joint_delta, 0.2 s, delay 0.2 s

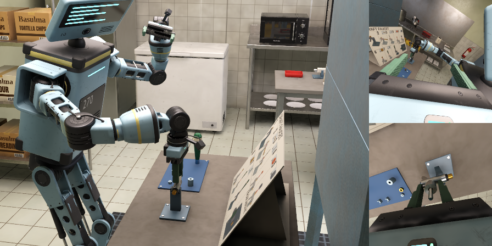R joints 88 46 -72 77 -101 95 31, 550 -351 123, 0 0 -100, -4 -100 0, 37. L joints 68 48 -3 126 -64 67 12, 337 168 506, 21 -97 -12, -94 -23 25, 110. Torso joints 498. Base. Camera 875 -1691 823, -21 92 -35, 98 22 1

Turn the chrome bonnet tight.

R500500500500500499493463
